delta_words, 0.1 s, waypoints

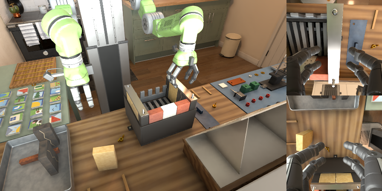R -215 395 450, 0 100 -1, -38 0 92, 38, tips 18 -27 147, 18 27 147, -18 27 146, -18 -27 147. L 163 426 610, 0 100 0, 93 0 38, 58, tips 18 37 146, 18 -37 146, -18 -37 146, -18 36 146. Base. Camera 631, -1 64 77, 100 1 0

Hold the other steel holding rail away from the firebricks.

R right 0 tipleft 1 close 1t500501499i500500500m500499500r500500500 L down 3 tipaway 0 close 2t500498500i500502500m500502500r500498500 B500500500
